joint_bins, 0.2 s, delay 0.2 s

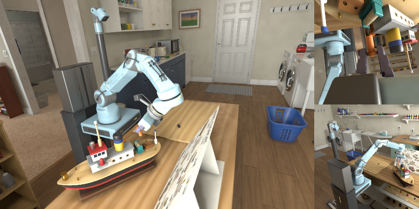R joints 10 49 -31 69 -48 120 -86, 496 -297 1029, -67 -11 -74, 15 -99 2, 21. Torso joints 506. Base. Camera 840 -836 1390, -40 83 -39, 91 41 -6

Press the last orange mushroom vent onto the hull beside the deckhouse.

141 152 119 90 96 176 84 0 128 128 128 128
